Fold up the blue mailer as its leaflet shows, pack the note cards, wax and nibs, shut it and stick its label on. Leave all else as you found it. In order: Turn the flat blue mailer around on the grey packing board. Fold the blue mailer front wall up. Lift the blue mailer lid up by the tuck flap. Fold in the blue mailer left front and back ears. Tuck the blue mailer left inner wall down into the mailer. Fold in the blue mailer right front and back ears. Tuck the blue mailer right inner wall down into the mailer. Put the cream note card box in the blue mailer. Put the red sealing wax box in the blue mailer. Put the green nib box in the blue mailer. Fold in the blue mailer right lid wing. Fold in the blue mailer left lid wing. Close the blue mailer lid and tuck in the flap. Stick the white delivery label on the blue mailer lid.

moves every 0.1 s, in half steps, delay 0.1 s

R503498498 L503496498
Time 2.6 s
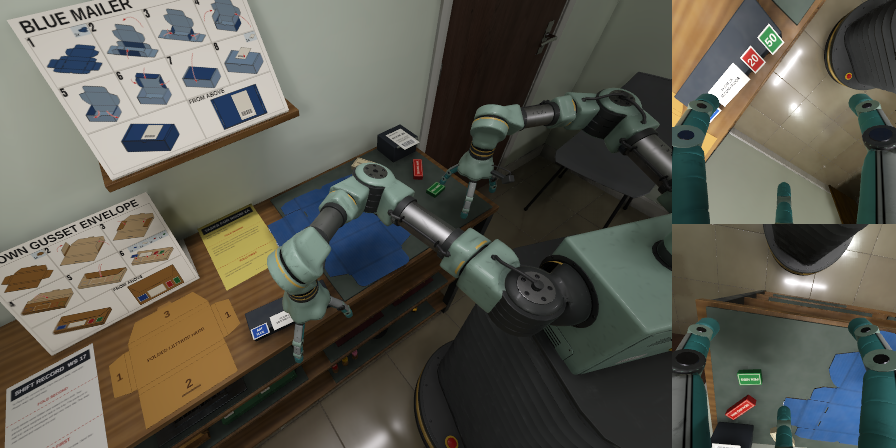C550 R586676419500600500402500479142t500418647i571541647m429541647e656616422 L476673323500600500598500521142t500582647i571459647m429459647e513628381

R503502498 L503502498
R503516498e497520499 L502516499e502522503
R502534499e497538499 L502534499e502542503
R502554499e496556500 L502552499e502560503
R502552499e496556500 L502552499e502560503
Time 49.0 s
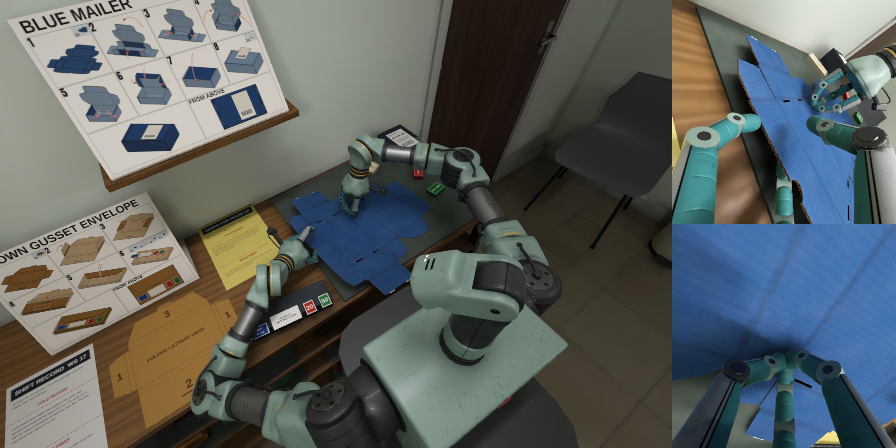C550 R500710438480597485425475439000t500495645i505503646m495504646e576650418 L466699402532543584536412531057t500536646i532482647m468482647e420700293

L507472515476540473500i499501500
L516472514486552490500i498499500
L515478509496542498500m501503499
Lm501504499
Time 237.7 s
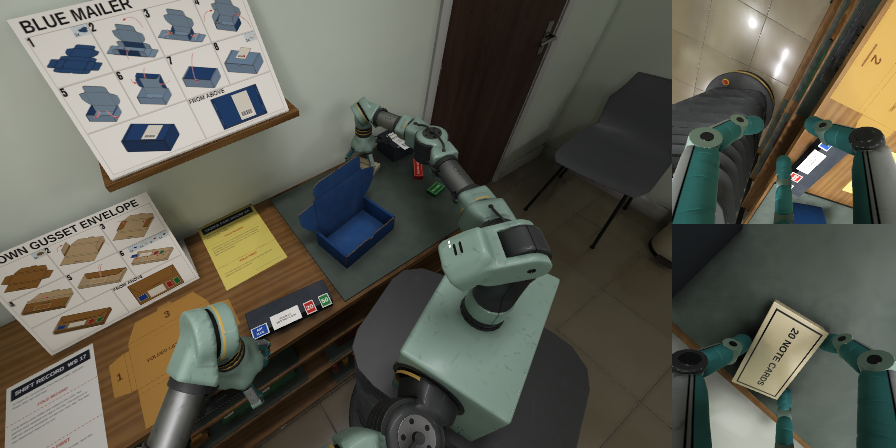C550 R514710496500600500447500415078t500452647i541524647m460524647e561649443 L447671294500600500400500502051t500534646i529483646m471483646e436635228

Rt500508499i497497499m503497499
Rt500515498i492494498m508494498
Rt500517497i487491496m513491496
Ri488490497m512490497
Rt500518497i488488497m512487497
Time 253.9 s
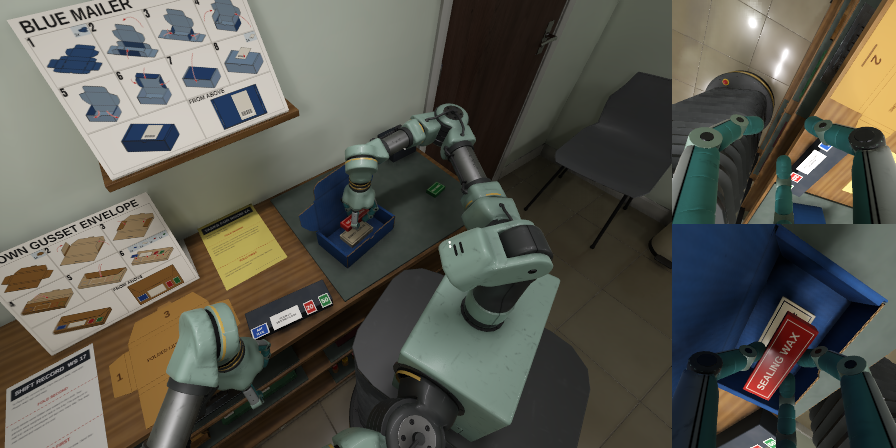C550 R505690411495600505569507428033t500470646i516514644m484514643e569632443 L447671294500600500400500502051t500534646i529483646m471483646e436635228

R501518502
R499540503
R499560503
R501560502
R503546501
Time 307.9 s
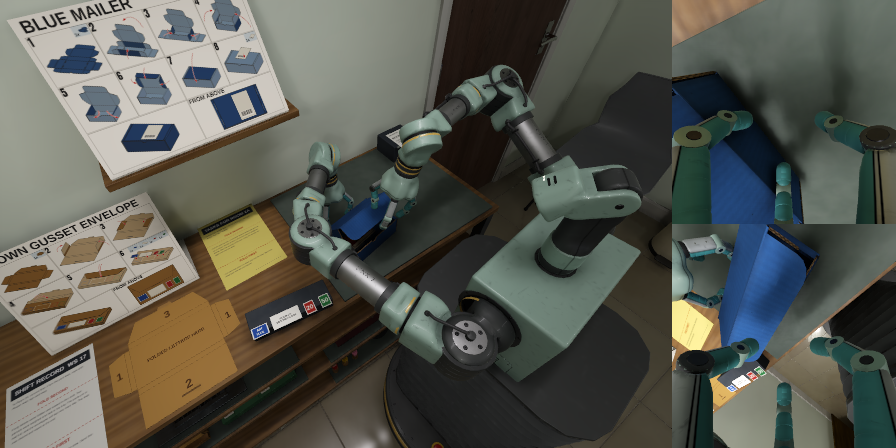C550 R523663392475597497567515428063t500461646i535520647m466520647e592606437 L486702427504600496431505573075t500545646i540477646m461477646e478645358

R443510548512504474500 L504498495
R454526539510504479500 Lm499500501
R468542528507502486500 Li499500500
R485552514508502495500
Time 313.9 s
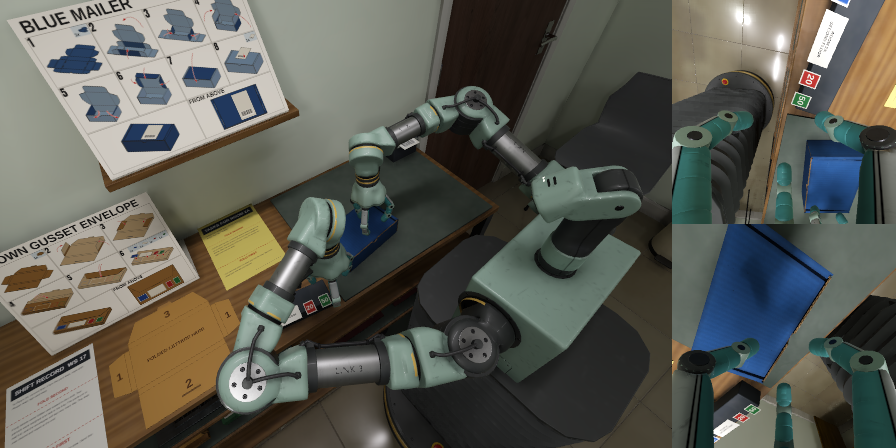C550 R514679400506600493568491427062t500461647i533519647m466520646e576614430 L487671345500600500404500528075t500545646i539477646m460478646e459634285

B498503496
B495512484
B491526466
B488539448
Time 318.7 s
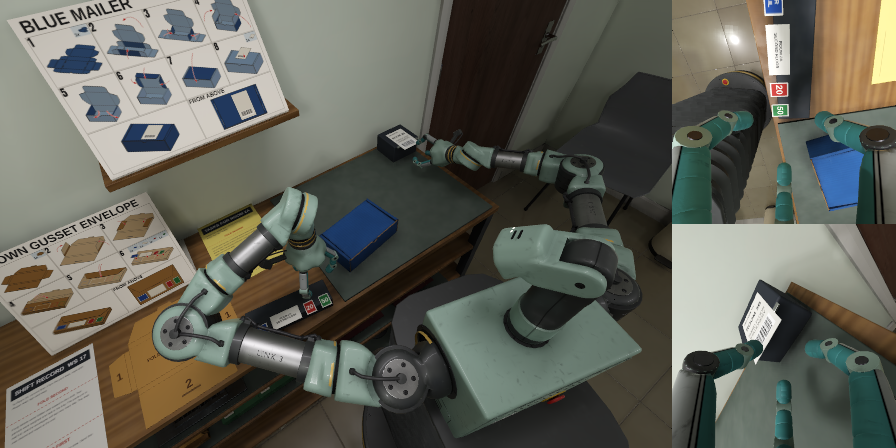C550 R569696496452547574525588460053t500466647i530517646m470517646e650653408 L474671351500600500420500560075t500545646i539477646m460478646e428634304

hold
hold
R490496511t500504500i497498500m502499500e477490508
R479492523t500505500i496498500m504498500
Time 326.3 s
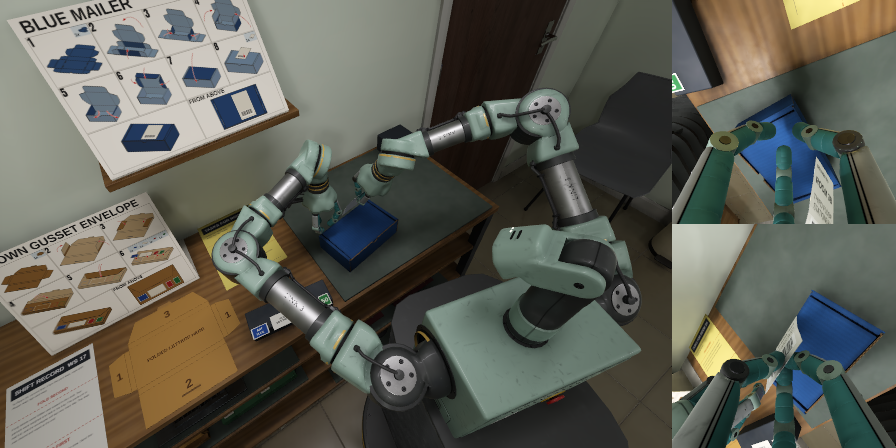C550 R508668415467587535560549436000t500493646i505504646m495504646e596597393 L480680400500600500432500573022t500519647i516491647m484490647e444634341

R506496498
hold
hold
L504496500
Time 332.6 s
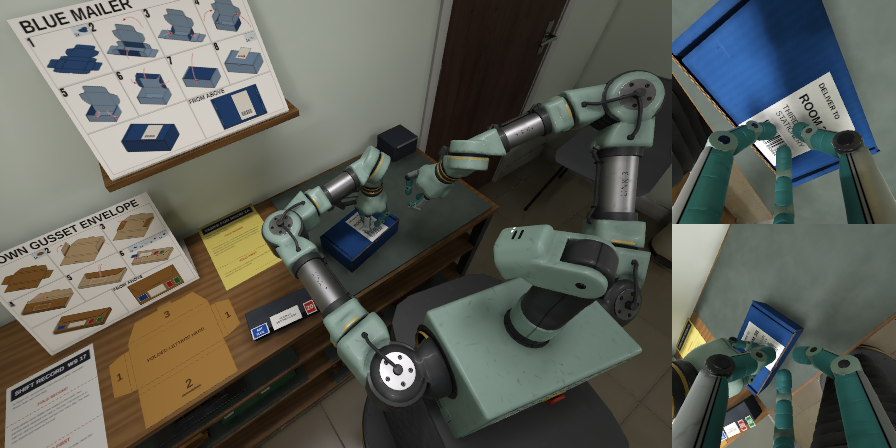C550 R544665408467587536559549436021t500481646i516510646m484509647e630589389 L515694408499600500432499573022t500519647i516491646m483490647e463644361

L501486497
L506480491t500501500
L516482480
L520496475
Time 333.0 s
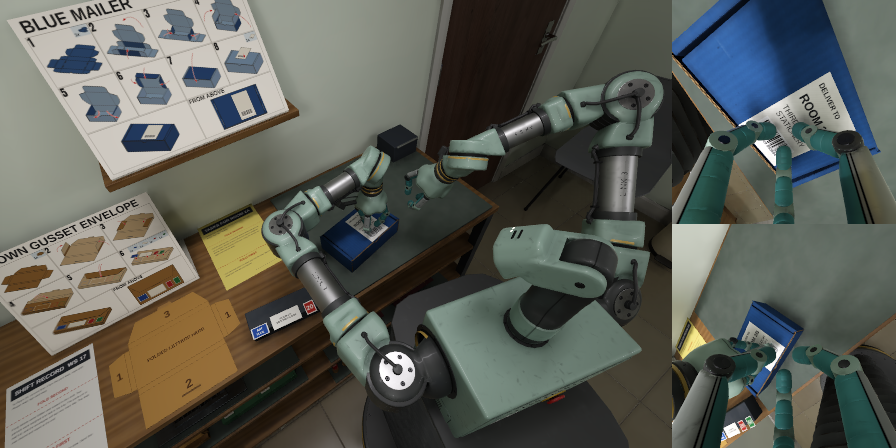C550 R544665408467588535559548436021t500481646i516510646m484509647e630589389 L515693408500600500432500573022t500519647i516491646m483490647e463643361

L517512482
L506518491
L502514496
L499498498
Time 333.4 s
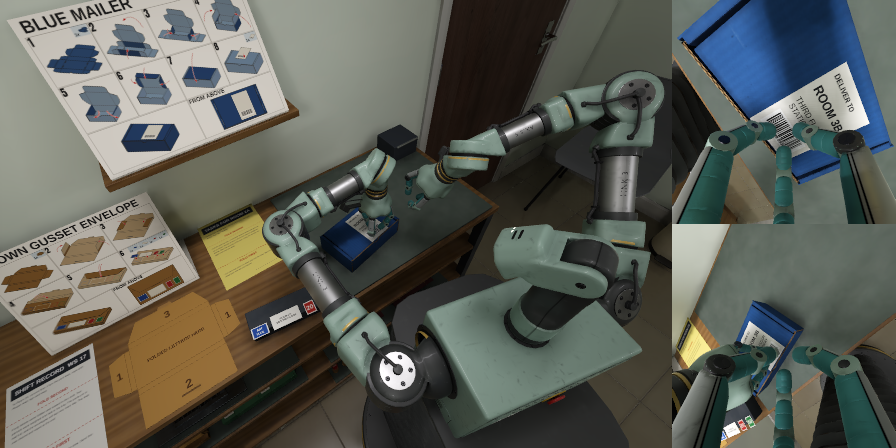C550 R544665408467587536559549436021t500481646i516510646m484509647e630589389 L518694405500600500432500573022t500519647i516491646m483490647e464644362

L501484497
L501458497e507482503
L501428497
L492402491
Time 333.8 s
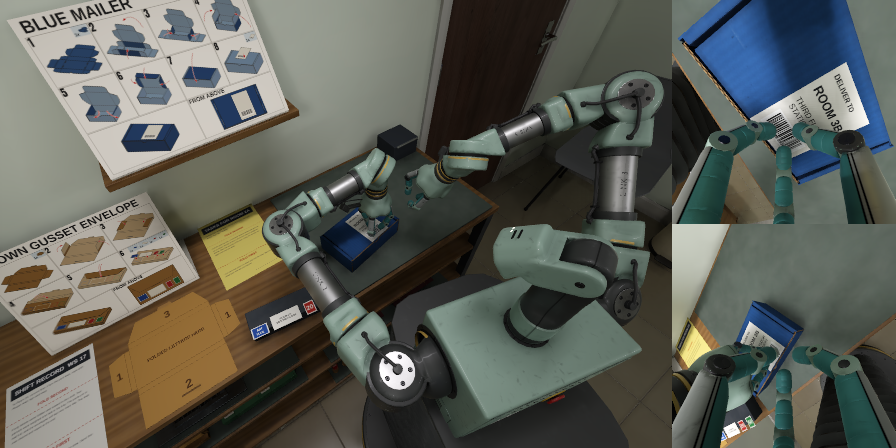C550 R544665408467587536559548436021t500481646i516510646m484509647e630589389 L518693405500600500432500573022t500519646i516491646m483490647e464643361

L480390480
L476406473
L482442479
hold
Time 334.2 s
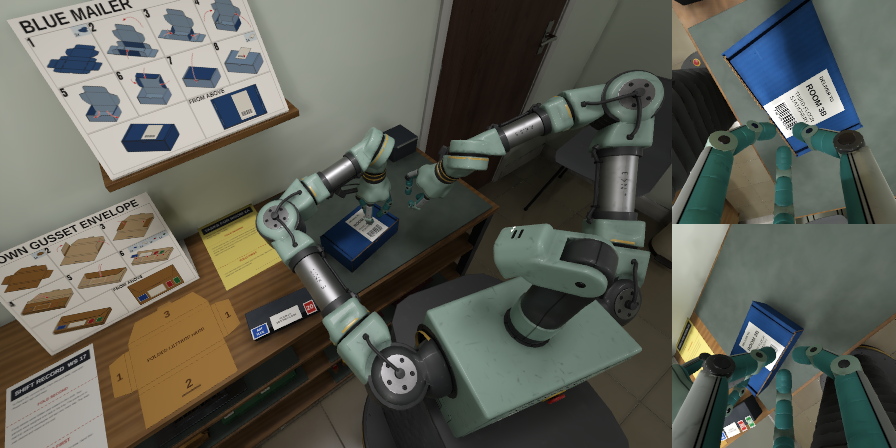C550 R544665408467587536559548436021t500481646i516510646m484509647e630589389 L515675403500600501432499573022t500519646i516491646m483490647e463631359

hold
hold
hold
hold
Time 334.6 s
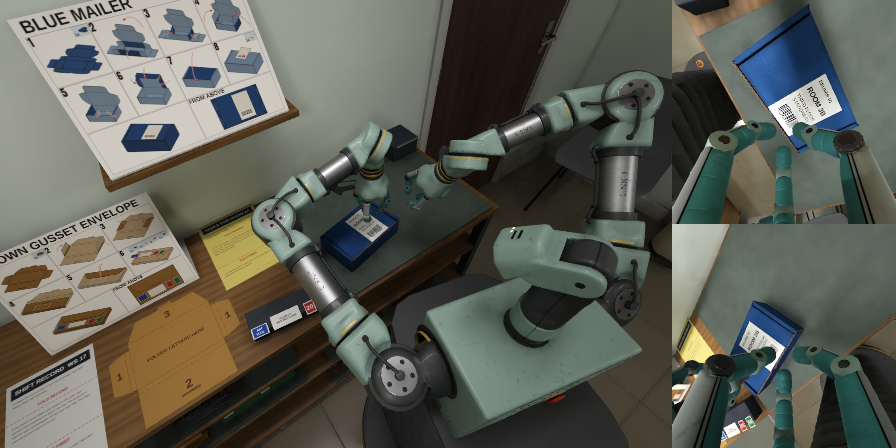C550 R544665408467587535559548436021t500481646i516510646m484509647e630589389 L514673402500600500432500573022t500519646i516491646m483490647e462630358

hold
R500498496 L500498496
R500498496
hold
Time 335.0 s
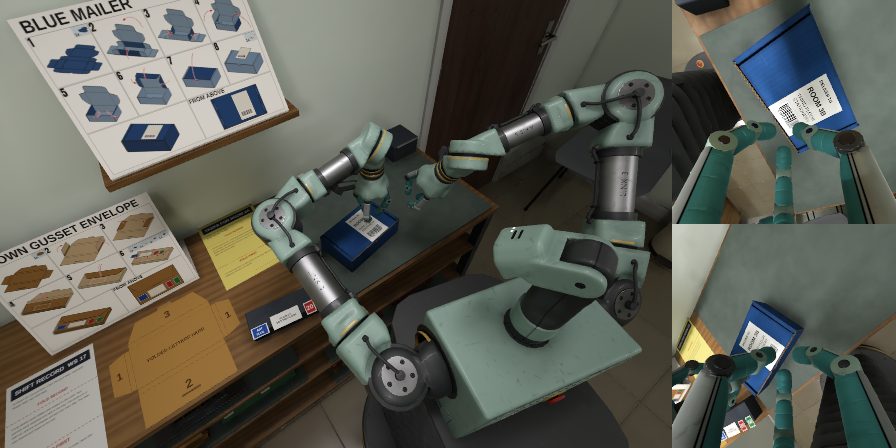C550 R544665408467587536559548436021t500481646i516510646m484509647e630589389 L514673402500600500432500573022t500519646i516491646m483490647e462630358

hold
hold
R548500490487520499500t500491500i507504500m492504500 L474490462500496500500t500509500i508495500m492496500
R596502484476540496500t500483500i515508500m485509500 L447484425500492500500t500517500i515491500m485492500
R637504477468556494500t500483500i515508500m485509500 L423476395500490500500t500516500i515491500m486492500
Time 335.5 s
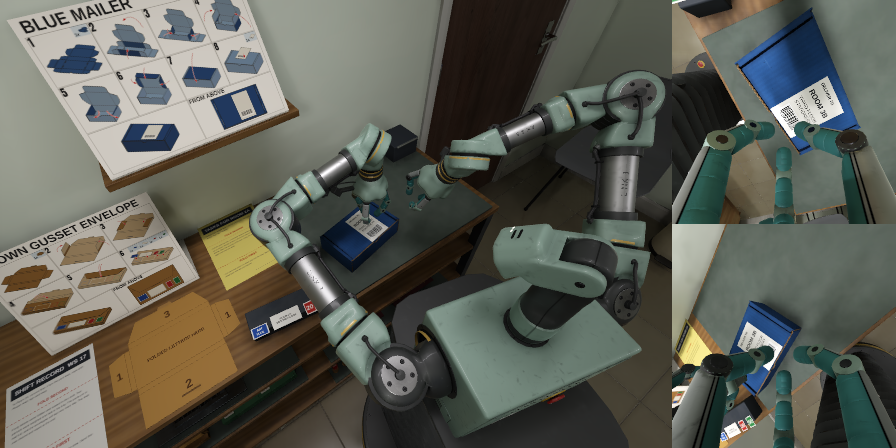C550 R548665408469589534556546431030t500476646i519511646m480511647e630589389 L512672399500600500431500572031t500524647i520489646m480488647e461630357

R642504473468558494500i510506500e597510474 L423476388500490500500
R643506475470560491500 L423476390500488500500
R635506478473558491500 L425480398500488500500
R594504483480542491500 L448486429
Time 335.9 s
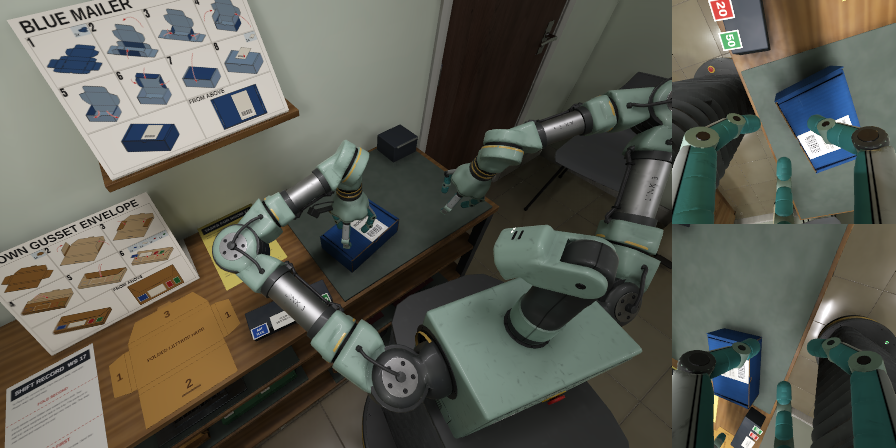C550 R573667403483595525528529409059t500462646i532519647m468519647e648590385 L498669380500600501426499567058t500537647i532481646m468482647e446629341

R548502490 L475492464
hold
hold
hold
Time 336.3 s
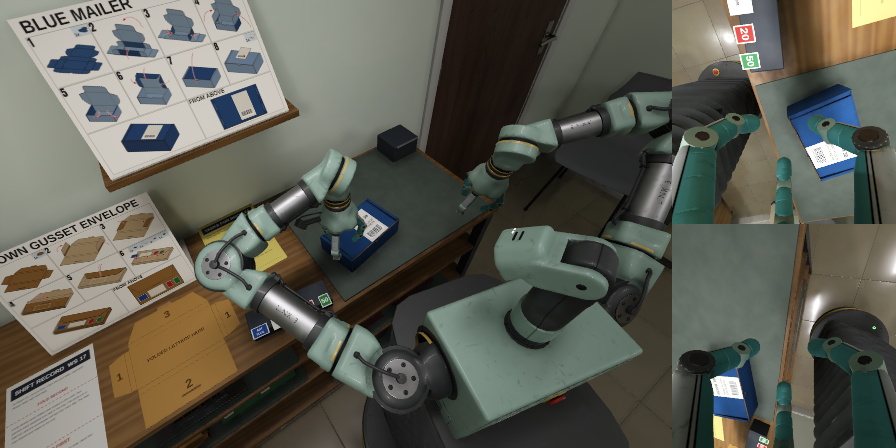C550 R582667402489597521516522404059t500462646i532519647m467519647e656592382 L493668373500600501424499565059t500537647i532481646m468482647e440629332

hold
hold
hold
hold
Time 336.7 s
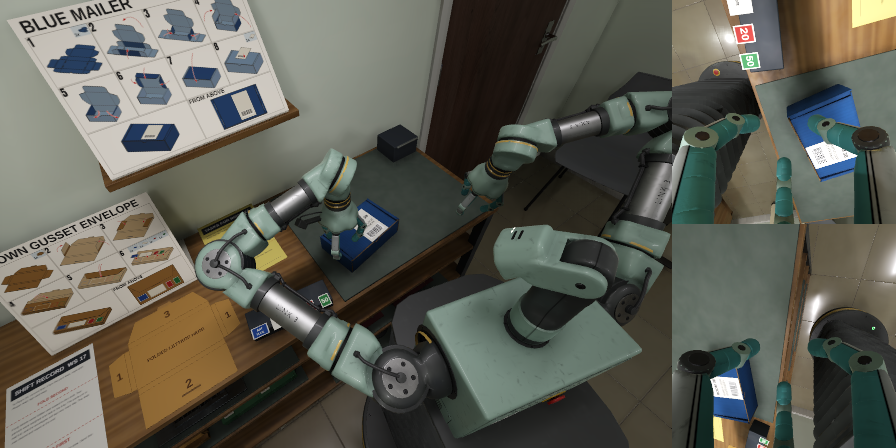C550 R582667402489597521516522404059t500462646i532519647m467519647e656592382 L493667373500600500424500565059t500537647i532481646m468482647e440629333

hold
hold
hold
hold
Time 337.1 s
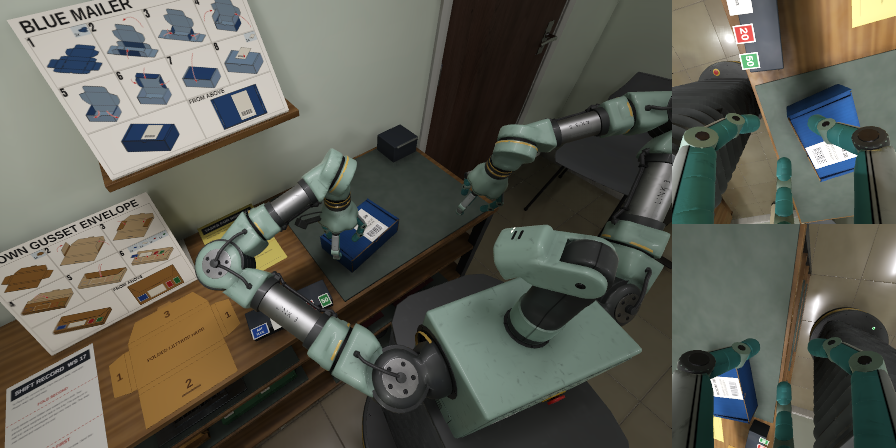C550 R582667402489597521516522404059t500462646i532519647m467519647e656592382 L493668373500600500424500566059t500537647i532481646m468482647e440629333

hold
hold
hold
hold
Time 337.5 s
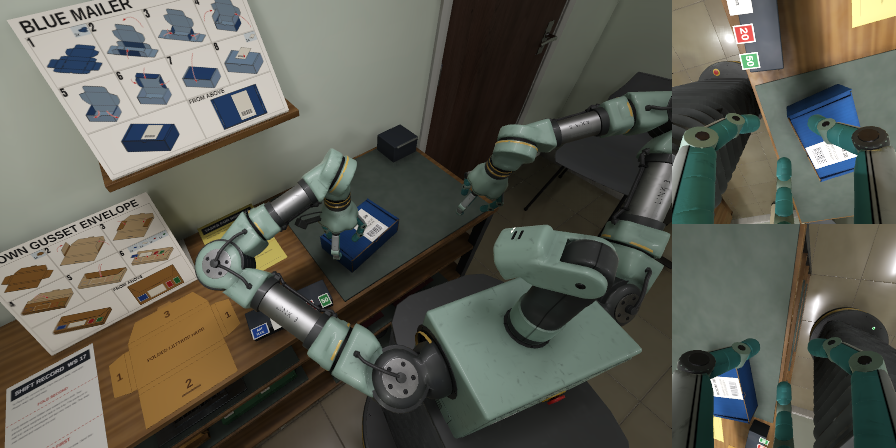C550 R582667402489597521516522404059t500462646i532519647m467519647e656592382 L493668373500600500424500566059t500537647i532481646m468482647e440629333

done
